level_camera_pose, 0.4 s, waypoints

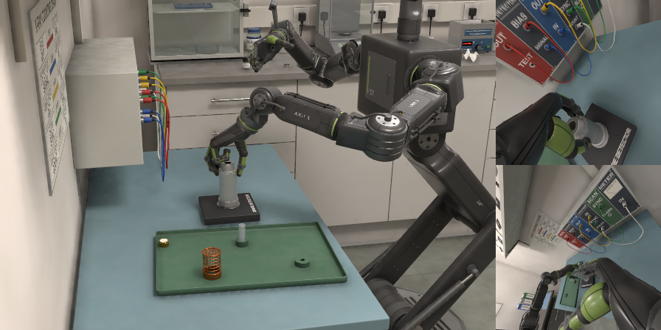R 73 374 1923, 30 6 -95, -92 27 -28, 96, tips 15 -12 123, 21 106 124, 4 106 125, -13 107 122, -28 104 102. L -52 602 1540, 0 100 -2, 95 0 -30, 38, tips 16 -18 124, 23 -71 125, 6 -73 125, -9 -40 60, -21 -39 54. Base. Camera 1519, 0 36 93, 100 0 0
R518593731530506405408527472096t500500500i500500500m500500500r500500500l500500500 L487650635500600498595500470038t500500500i500500500m500500500r500500500l500500500 B500500500

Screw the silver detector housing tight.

L488650634500600499551499414024t501470492i498516496m500516494r499499497l500499497
